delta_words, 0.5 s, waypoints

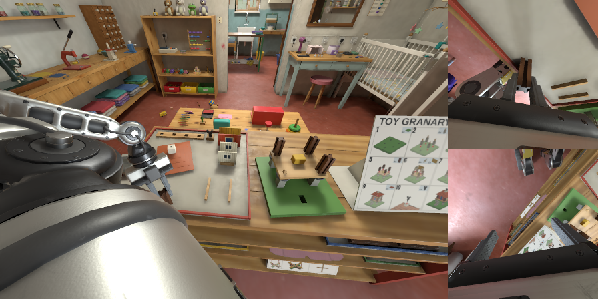R 362 96 -7, 0 100 0, -73 0 69, 110. L -188 421 245, 26 91 -31, 77 0 64, 23. Base. Head 43 43. Camera 481, 0 68 73, 100 0 0

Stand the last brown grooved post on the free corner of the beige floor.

L right 32 up 40 away 5 cw 4 close 10 B500500500 E500500
